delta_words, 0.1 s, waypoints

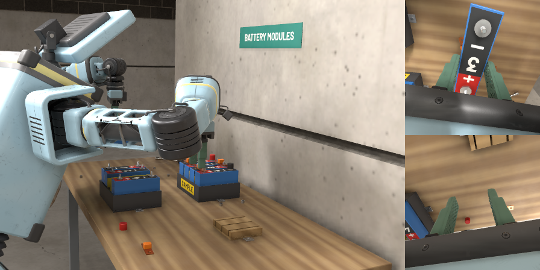R -7 299 1268, -1 100 -1, 42 -1 -91, 48. L -335 266 1786, -1 100 0, -29 0 96, 40. Base. Camera 495, 0 17 98, 100 -3 0

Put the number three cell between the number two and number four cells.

R left 1 tipaway 1 close 1 L right 30 up 4 near 81 tipaway 0 close 40 B500500500
